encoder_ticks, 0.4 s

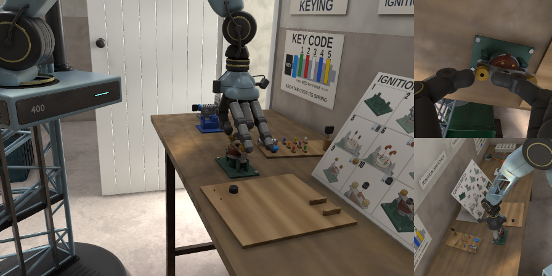R joints -37 28 -11 121 10 32 55, 539 254 78, -1 0 -100, 81 -58 0, 22, tips 0 -24 158, 30 123 158, 0 22 161, -30 125 157. Torso joints 469. Camera 887 -555 376, -44 83 -33, 88 48 3
1626,2371,1923,3429,2161,2407,2668,22,0,-24,158,30,123,158,0,22,161,-30,125,157,469

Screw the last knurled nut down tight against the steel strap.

1748,2368,2066,3427,2038,2404,2242,23,0,-24,158,30,125,156,0,21,160,-30,125,156,469
